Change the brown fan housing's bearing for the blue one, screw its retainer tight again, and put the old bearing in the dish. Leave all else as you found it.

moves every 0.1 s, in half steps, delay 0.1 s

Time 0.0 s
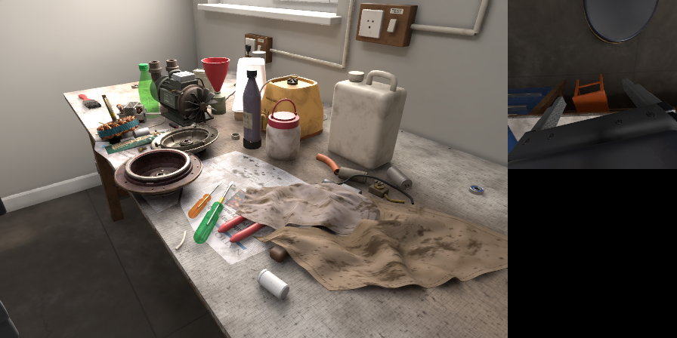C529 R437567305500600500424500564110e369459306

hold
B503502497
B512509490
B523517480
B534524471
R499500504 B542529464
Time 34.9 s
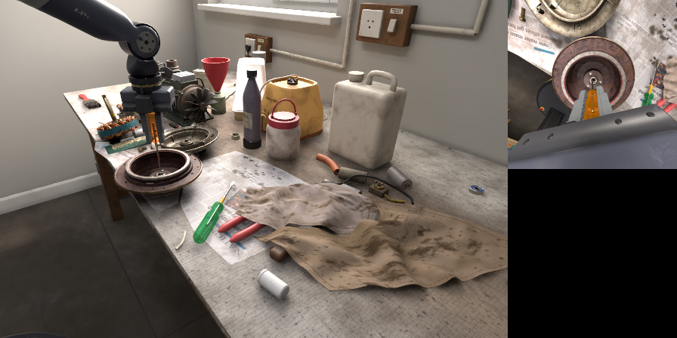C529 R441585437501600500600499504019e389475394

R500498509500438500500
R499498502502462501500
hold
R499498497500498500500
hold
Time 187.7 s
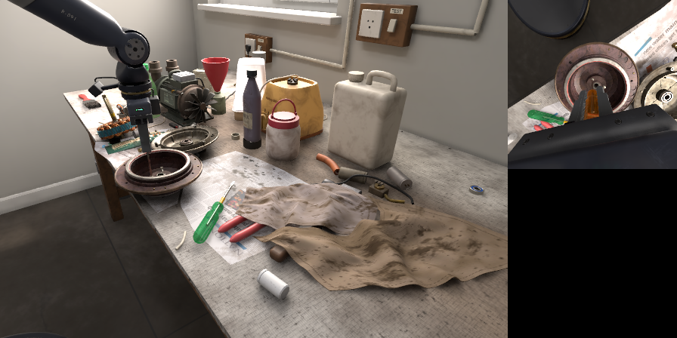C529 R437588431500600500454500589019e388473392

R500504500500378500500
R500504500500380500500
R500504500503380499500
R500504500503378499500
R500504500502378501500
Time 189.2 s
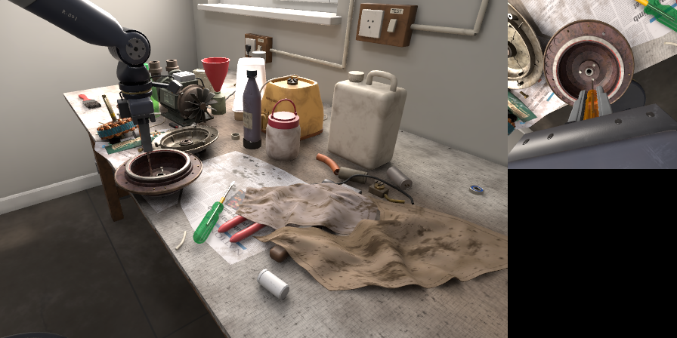C529 R437588431500600500543500410019e388473392

hold
R498500499
R498494499501508498500
R498494499500548500500
R499496497500594500500
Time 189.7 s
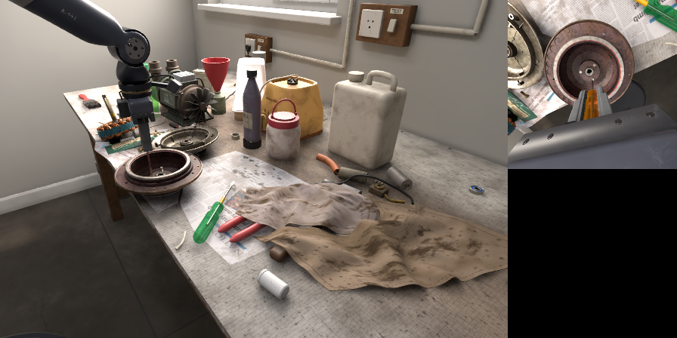C529 R437587431500600500529500404019e388472391

R501498498500614500500
R499498497500618500500
R499498497500618500500
R499498497500618500500
R499498497500616500500
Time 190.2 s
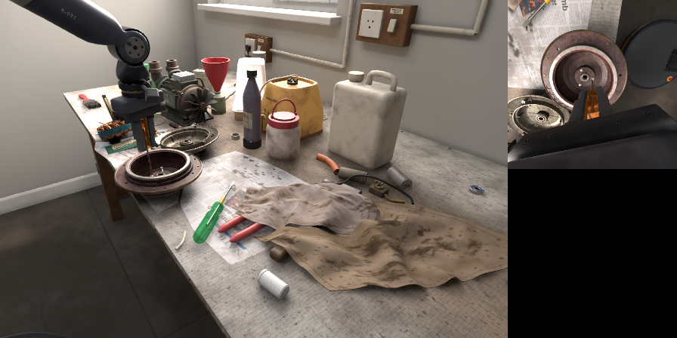C529 R437587431500600500436500423019e388472391

R499498497500618500500
R499498497502618501500
R496498498502620501500
R496500498499620502500
R498500499499616502500
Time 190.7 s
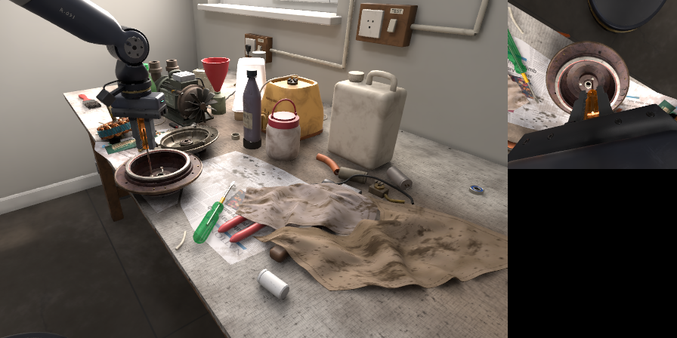C529 R437587431500600500403500524019e387472391

R498498499500618500500
R499498497500618500500
R498498499500618500500
R498498499500618500500
R498498499500618500500
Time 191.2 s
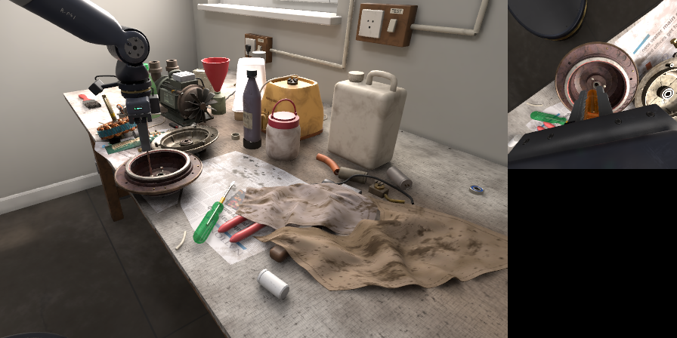C529 R437587431500600500479500598019e388472391

R499498497500620500500
R501498498500620500500
R500498500500618500500
R500500500500618500500
R500500500500616500500
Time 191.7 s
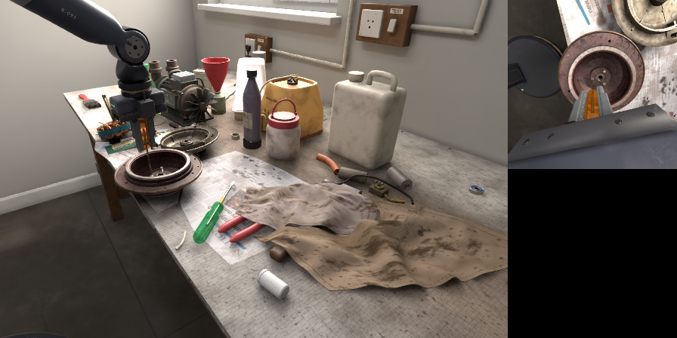C529 R437587431499600500586500552019e388472392

R501498498500618500500
R501498498500618500500
R501498498501620498500
R499500497500608500500
R498504499500568500500
